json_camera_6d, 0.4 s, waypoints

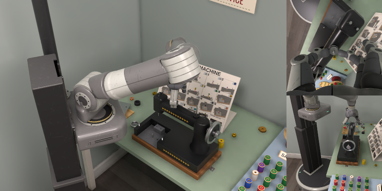R 147 26 1657, 2 78 62, 20 -62 76, 22, tips 0 -25 159, 30 95 176, 0 20 160, -30 94 176. Base. Camera 1321, -2 -78 -62
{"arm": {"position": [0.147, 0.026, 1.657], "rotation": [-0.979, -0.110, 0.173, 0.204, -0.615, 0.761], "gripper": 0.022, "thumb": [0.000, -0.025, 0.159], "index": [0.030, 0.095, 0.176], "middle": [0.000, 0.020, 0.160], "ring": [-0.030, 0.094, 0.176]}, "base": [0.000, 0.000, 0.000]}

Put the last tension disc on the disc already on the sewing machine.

{"arm": {"position": [0.146, 0.033, 1.662], "rotation": [-0.979, -0.109, 0.173, 0.203, -0.616, 0.761], "gripper": 0.007, "thumb": [0.000, -0.021, 0.157], "index": [0.030, 0.094, 0.176], "middle": [0.000, 0.014, 0.157], "ring": [-0.030, 0.094, 0.177]}, "base": [0.000, 0.000, 0.000]}
